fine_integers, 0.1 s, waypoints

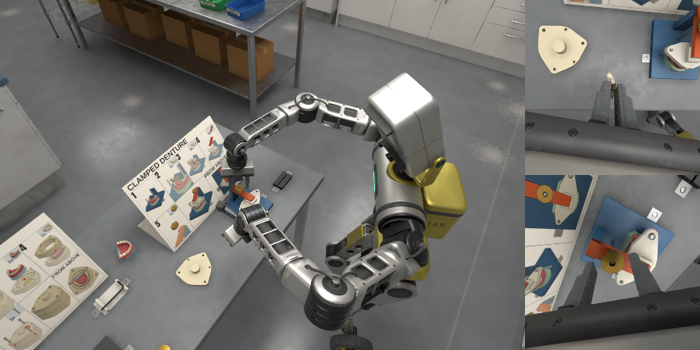R 548 -65 123, 0 0 -100, -97 -25 0, 46. L 508 164 173, 35 -24 -91, -57 -82 0, 8. Base. Camera 326 665 1087, 12 -63 -77, -98 -17 -1
54810,-6458,12315,-24809,19226,-27,4590,50806,16358,17349,28083,-8809,6232,771,0,0,0

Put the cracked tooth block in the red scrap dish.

54568,-9087,15584,-24796,19249,6,6736,50804,16344,17359,28052,-8831,6260,21,-2,1,-5
